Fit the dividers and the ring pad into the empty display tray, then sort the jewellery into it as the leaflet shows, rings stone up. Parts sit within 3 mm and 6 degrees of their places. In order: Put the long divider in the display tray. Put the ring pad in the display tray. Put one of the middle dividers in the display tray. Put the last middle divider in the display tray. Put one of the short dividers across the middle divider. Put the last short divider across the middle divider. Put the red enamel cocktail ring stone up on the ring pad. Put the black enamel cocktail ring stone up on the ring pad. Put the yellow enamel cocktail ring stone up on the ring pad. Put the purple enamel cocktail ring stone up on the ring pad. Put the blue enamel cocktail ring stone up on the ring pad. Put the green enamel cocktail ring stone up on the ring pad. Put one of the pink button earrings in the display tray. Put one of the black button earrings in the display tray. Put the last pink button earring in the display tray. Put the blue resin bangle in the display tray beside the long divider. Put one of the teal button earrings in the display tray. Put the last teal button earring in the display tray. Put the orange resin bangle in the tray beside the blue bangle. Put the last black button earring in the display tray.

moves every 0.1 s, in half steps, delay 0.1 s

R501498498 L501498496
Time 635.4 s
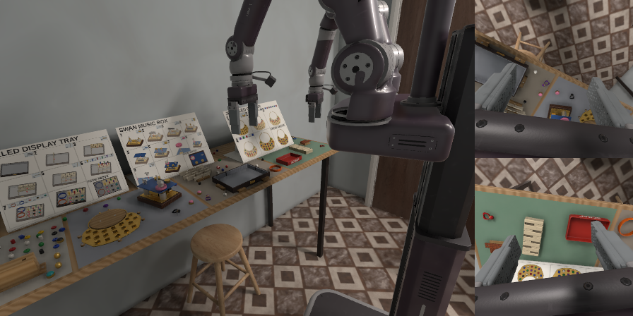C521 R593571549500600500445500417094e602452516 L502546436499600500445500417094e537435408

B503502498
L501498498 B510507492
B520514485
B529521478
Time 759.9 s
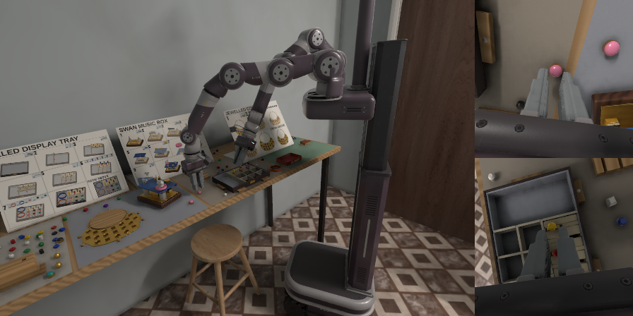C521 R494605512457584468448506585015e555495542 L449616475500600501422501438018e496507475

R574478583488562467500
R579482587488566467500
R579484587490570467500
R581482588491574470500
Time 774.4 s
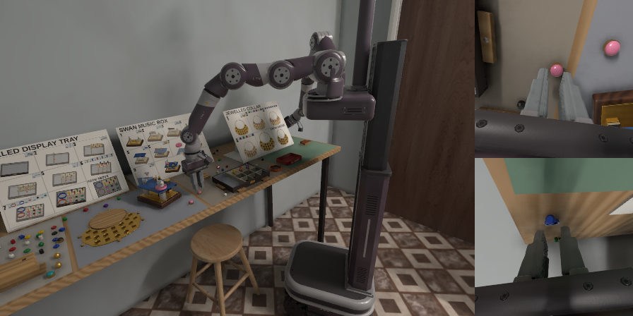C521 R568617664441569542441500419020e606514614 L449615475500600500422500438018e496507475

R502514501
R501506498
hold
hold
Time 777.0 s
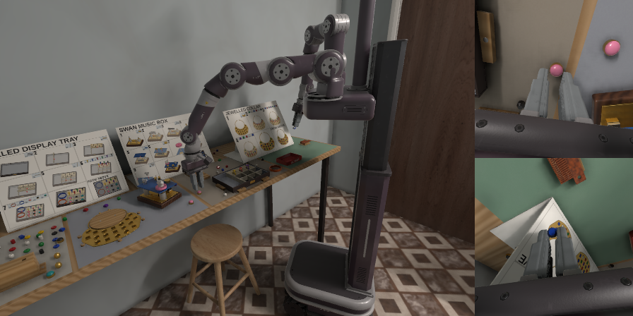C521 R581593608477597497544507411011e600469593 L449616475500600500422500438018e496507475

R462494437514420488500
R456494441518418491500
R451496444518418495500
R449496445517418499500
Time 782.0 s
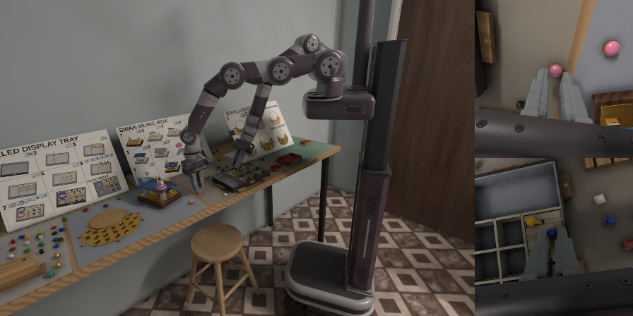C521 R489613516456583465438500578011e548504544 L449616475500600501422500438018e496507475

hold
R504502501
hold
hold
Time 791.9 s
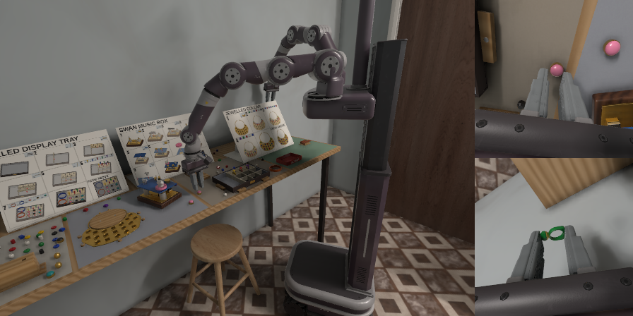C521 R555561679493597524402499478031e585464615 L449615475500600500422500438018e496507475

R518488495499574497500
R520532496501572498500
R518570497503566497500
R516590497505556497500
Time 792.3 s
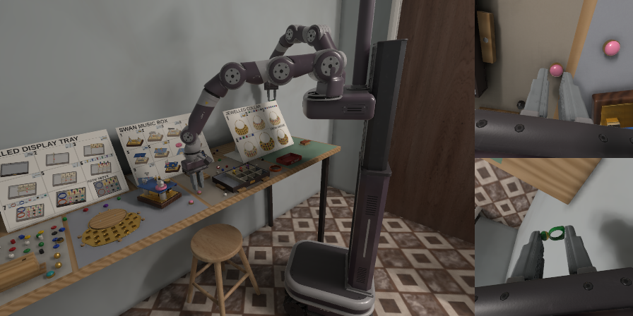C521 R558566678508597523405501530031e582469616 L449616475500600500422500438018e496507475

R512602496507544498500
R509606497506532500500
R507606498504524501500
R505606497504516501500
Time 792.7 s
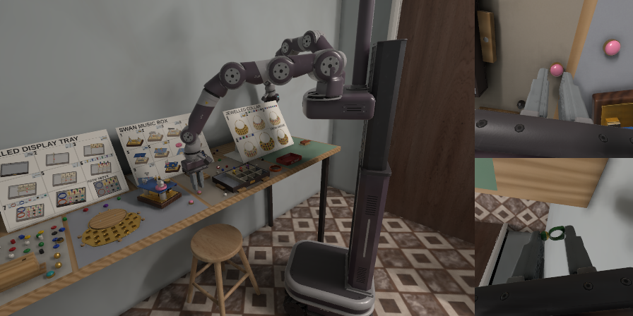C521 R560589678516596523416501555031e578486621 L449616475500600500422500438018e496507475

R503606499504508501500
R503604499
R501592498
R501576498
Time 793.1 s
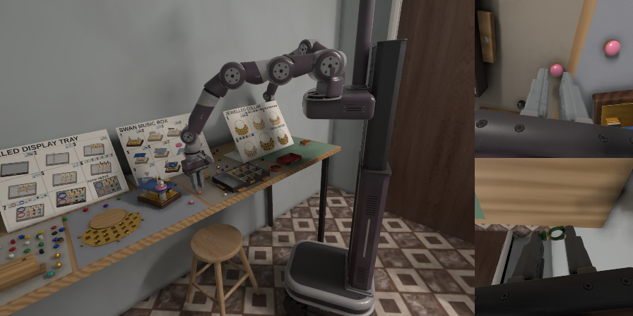C521 R561611678517596523419501558031e576505623 L449615475500600500422500438018e496507475

R501554498
R500536500
R500524500
R501516498
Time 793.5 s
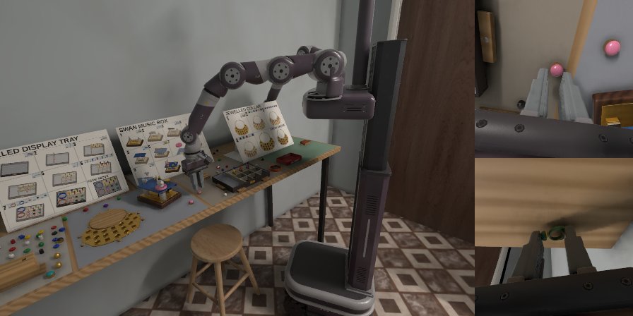C521 R561621678517596523419500558031e576514624 L449615475500600500422500438018e496507475

R501506498
hold
hold
R503498499500500500510
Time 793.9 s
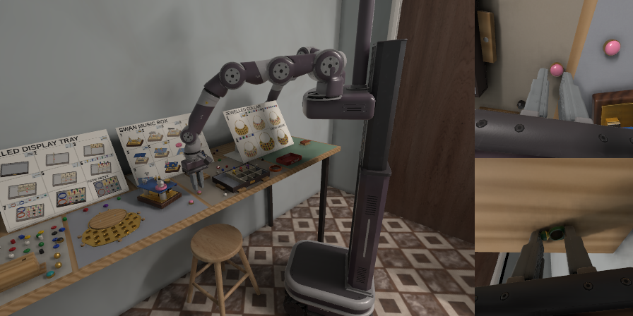C521 R561622678517596524418500558031e576515623 L449616475500600500422500438018e496507475

R503498499500500500509
hold
hold
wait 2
R501484498
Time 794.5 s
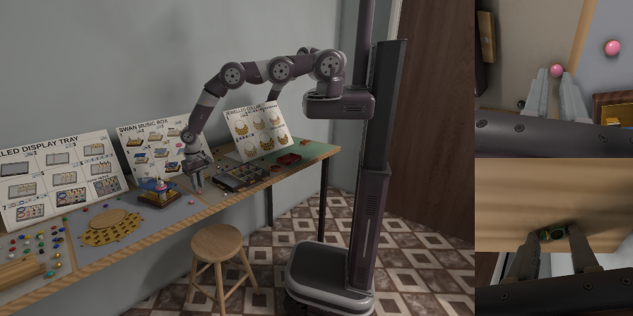C521 R561622678517596524418500558040e576515623 L449616475500600500422500438018e496507475

R501466498
R501440498499496502500
R501418496496490505500
R501400496491484508500
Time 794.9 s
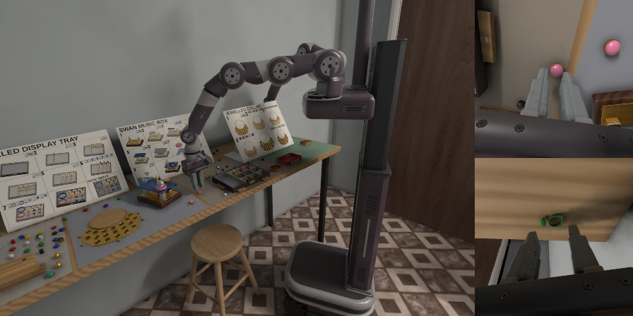C521 R560610677514596524416499555040e577503623 L449616475500600500422500438018e496507475

R502392494490476511480
R502392494491466516500
R499396496491460520500
R499404496496454526500
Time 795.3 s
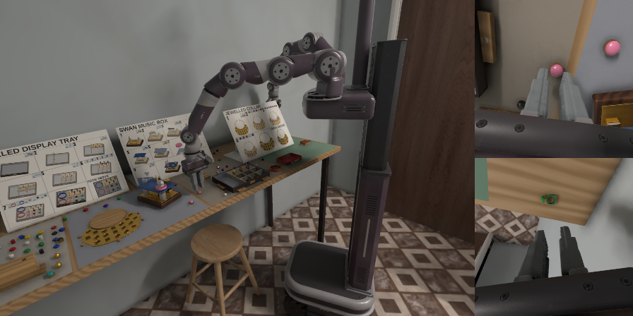C521 R560588677498598519406491534020e583481622 L449616475500600500422500438018e496507475

R497412495503450528500e551436481 Le500504500
R497426497510448528500
R499440497516446528500
R499460497525448525500
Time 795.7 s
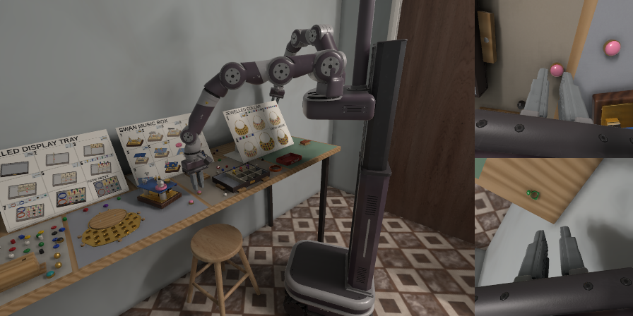C521 R559572676470593520405470496020e594470617 L449615475500600500422500438018e496507475

R499476497532450523500
R501496498540450519500
R502516501544454514500
R504542499548456507500
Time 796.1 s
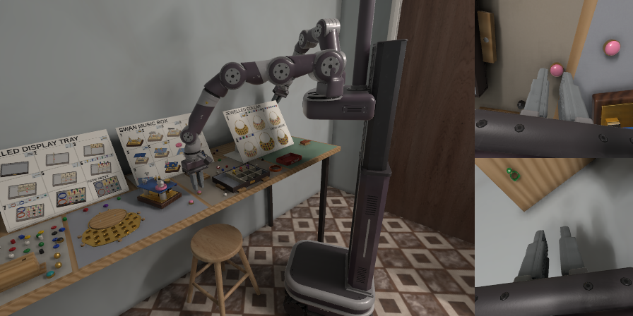C521 R559571676449581529419465453020e601477610 L449615475500600500422500438018e496507475

R504566499552460500500
R506584500548466495500e508590490 Le501502498
R506594500541474490500
R506604500531482489500e497584516 Le501502498
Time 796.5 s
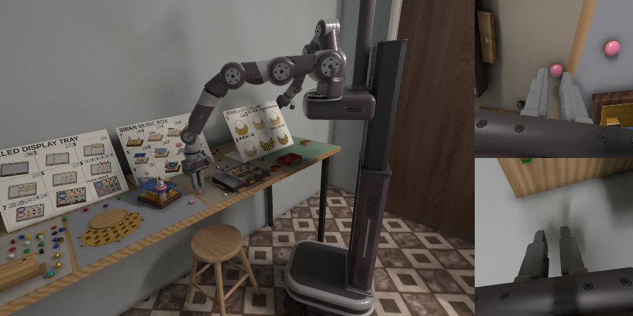C521 R559588676442571540434489425020e604496607 L449616475500600501422500438018e496507475

R507604498522488490500
R507596498513494494500e494574523 Le500504500
R505580497505498497500
R503560497503500499500
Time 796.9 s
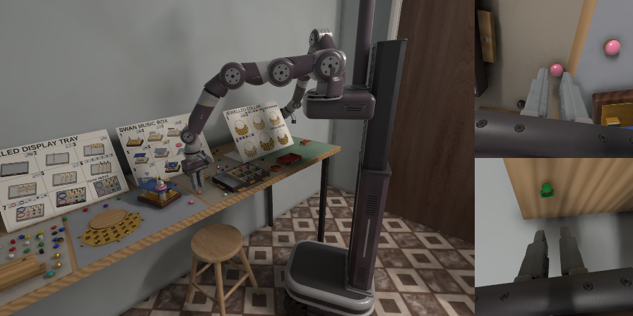C521 R560609676442569544439499420020e603512612 L449615475500600500422500438018e496507475

R503538497
R503516499
R503504499
hold
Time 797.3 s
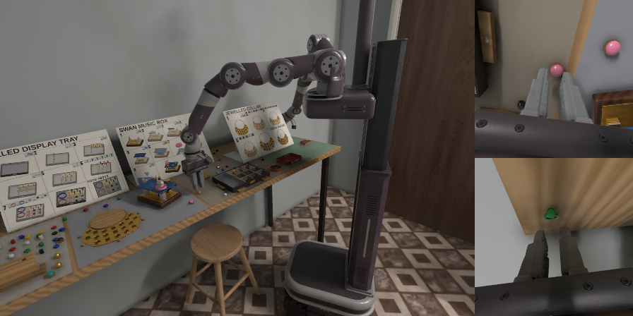C521 R560614676442569544439500421020e603517612 L449615475500600500422500438018e496507475

hold
hold
R500504500500506500500
R500512500500514500500e492512493
R498520499500516500500e489514496
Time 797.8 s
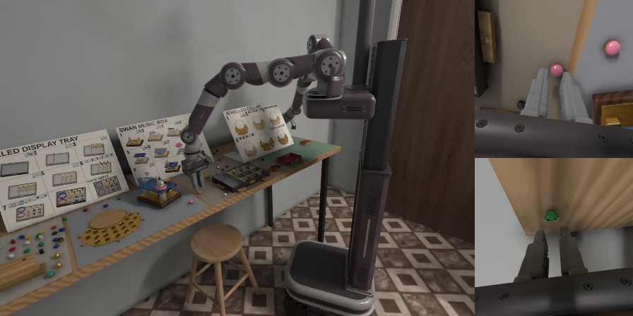C521 R560615676445569547435500424020e602518611 L449615475500600500422500438018e496507475

R499522497500514500500
R503518499
R503514497500504500500
R503506499
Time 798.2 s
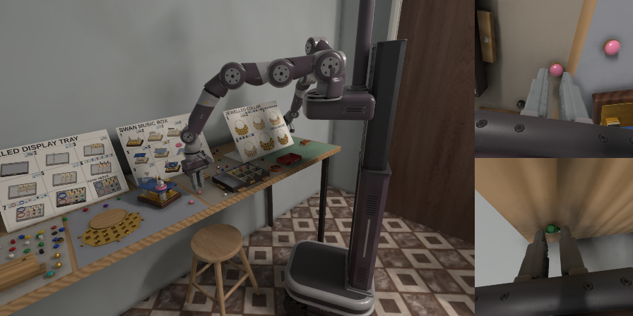C521 R560620676448569550430500428020e600522610 L449615475500600500422500438018e496507475

R501502498
hold
R501498498500500500481
R503498499
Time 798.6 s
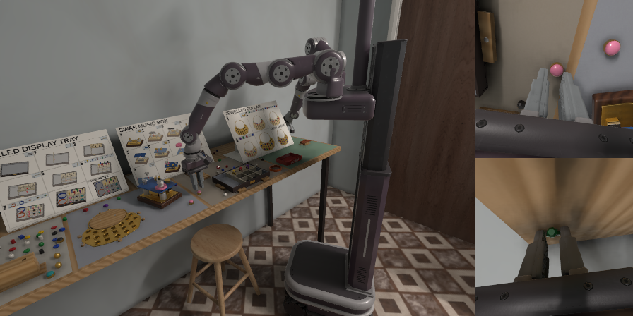C521 R560620676448569551430500429015e600522610 L449616475500600500422500438018e496507475

hold
hold
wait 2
R503476497499500502500e499474504 Le499502502
R507450492497502503500e501448503 Le499502502
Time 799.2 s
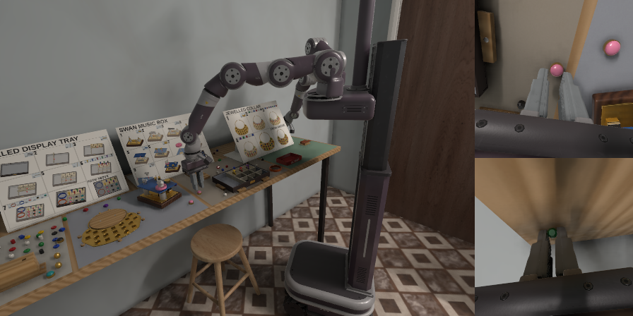C521 R560620676448569550430500429011e601520610 L449616475500600500422500438018e496507475

R518430477490504505500e505416504 Le499502502
R530420461483508507500e511394510 Le500502500
R538418447478510510500e515384511 Le499502502
R541418438473512512500e522388503 Le500502500
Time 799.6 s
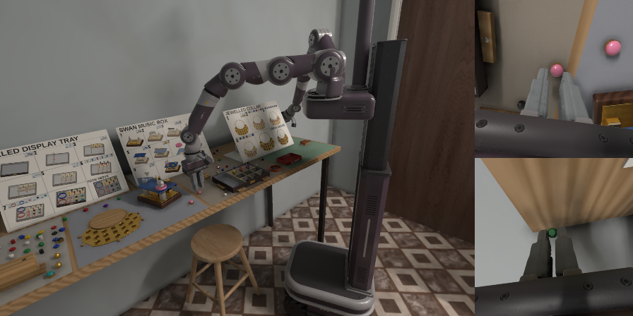C521 R564605670448571547427491433011e603499611 L449615475500600500422500438018e496507475

R543420432471514512500e527396488 Le500502500
R540420431471514512500
R533418431469514511500
R527416431470514509500
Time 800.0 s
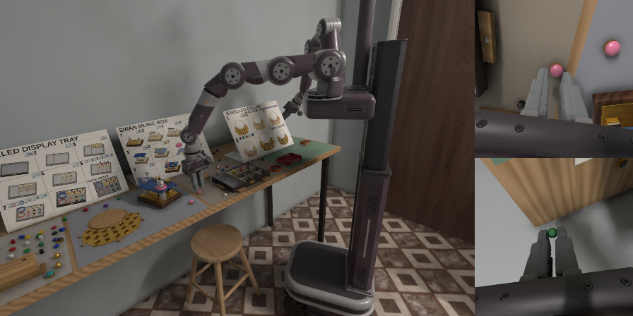C521 R573588656447575539421473445011e609477606 L449616475500600500422500438018e496507475

R520416427470514509500
R510418423470514509500
R495428420470514509500
R477442417468516508500e487428470 Le500500500
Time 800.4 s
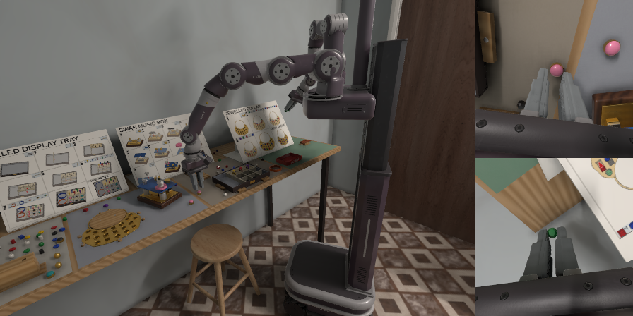C521 R576570640446579529418458462011e611458596 L449616475500600500422500438018e496507475

R455462414467516506500e473444481 Le500500500
R440484415468516506500e464468475
R427502415468516506500
R424516418471516505500
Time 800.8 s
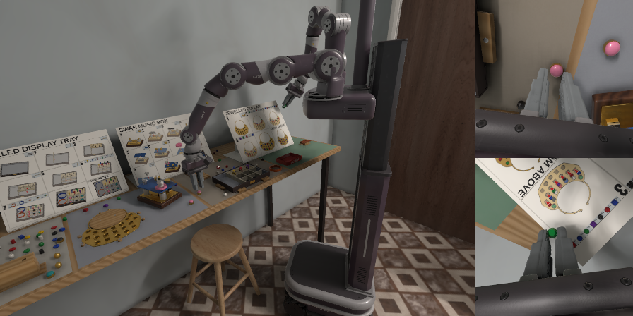C521 R566563622446582518416449484011e603450590 L449616475500600500422500438018e496507475

R423526420473516504500 L503498499
R422532422473514504500
R425536421474514502500
R429538420474516502500
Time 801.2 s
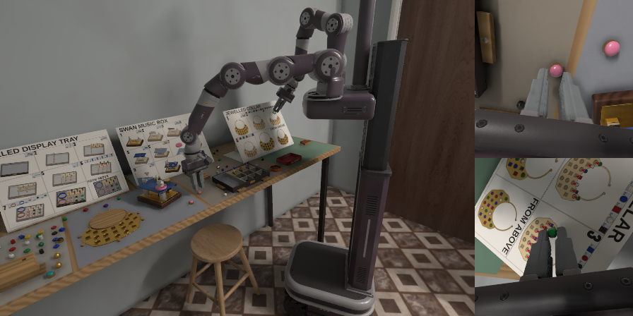C521 R549570606447584508416447504011e591455586 L449616475500600500422500438018e496507475

R435536416472516501500
R438536412472516501500
R442536407470518501500e432534471
R447536405471518499500e433534466
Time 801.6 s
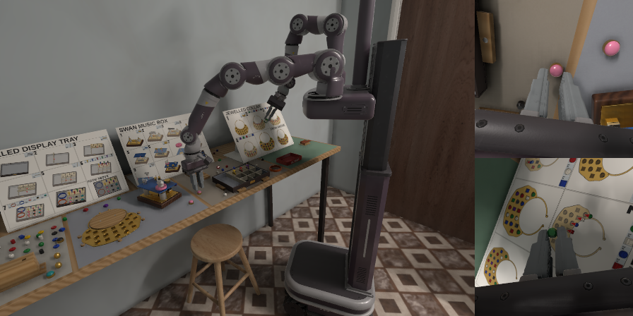C521 R534578588448585499417450525011e577462580 L449616475500600500422500438018e496507475

R452534402472518497500e437534460
R455534401470518496500
R455534401470518496500
R455534401470518496500
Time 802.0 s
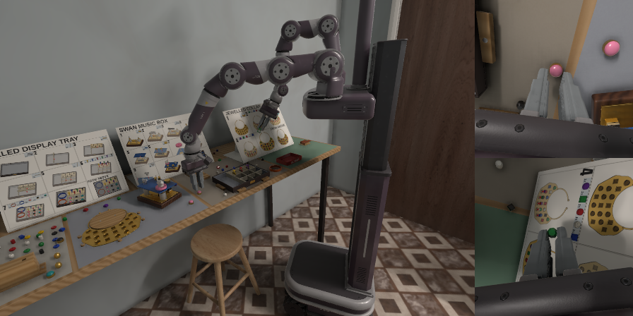C521 R523586567450586488421460546011e564469570 L449616475500600500422500438018e496507475

R453534400470518494500
R452536404471518493500
R450536403471518493500
R449534405471518493500
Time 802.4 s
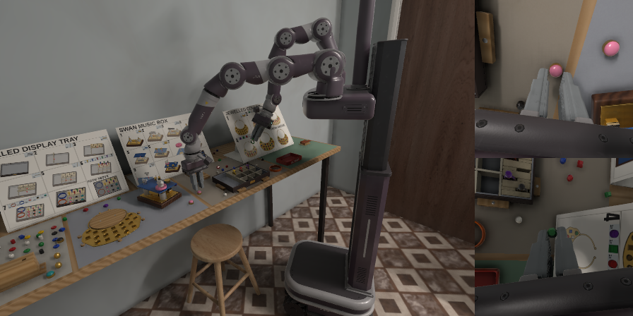C521 R512594546452585478427475564011e555479558 L449616475500600501422500438018e496507475

R448534407471516491500
R451536412473516491500
R460538428477514493500
R471540446483510494500
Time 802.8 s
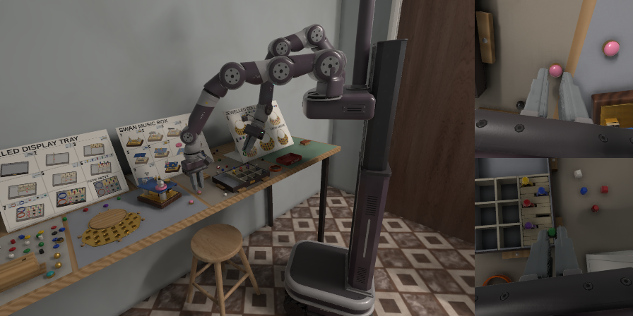C521 R501603527454583468435494576011e548490549 L449616475500600501422500438018e496507475

R485536470490506497500
R495528490
R503514499
hold
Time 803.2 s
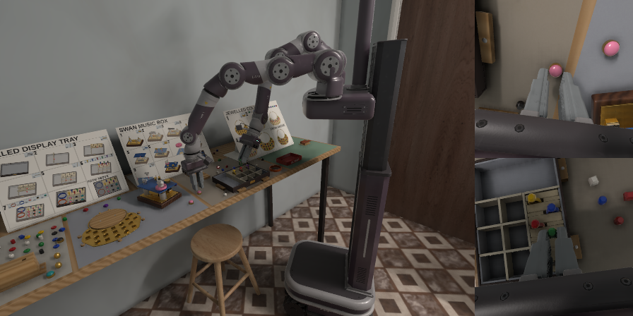C521 R498610522455582465438500578011e546497547 L449616475500600501422500438018e496507475

hold
hold
hold
R503500503
hold
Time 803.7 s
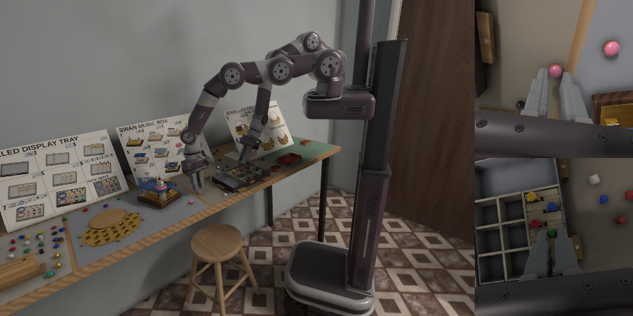C521 R498610522455582465438500578011e546497547 L449616475500600501422500438018e496507475

hold
hold
R502502501501500498500
R501506503501500496500
R501508503
